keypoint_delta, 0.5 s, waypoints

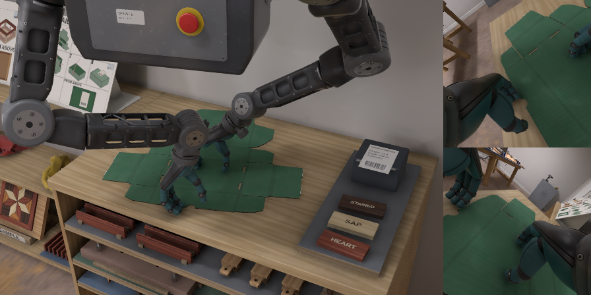R -48 880 1278, -1 100 0, -98 -1 22, 62, tips 16 8 124, 21 87 126, 4 83 125, -12 86 122. L -96 869 1102, 41 91 -11, 89 -42 -19, 52, tips 15 -13 124, 20 -79 125, 4 -81 126, -12 -81 122. Base. Camera 897, -1 54 84, 100 2 0

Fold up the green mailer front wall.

R503512495497500499506500498t499501500i501499500m500501501r500501500 L501493512506498500498502503t500500500i503497501m500500499r500500500 B500500500
